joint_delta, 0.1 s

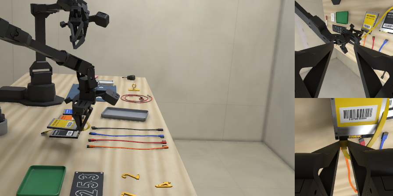R joints 51 21 91 8 63 54, 326 -97 69, -5 14 -99, 11 99 13, 13. L joints 53 -2 86 30 55 46, 281 40 330, 6 -76 -65, 0 65 -76, 37. Camera 478 -1294 468, 5 97 -23, 100 -3 6

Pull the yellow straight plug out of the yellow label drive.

R485470509540498539490
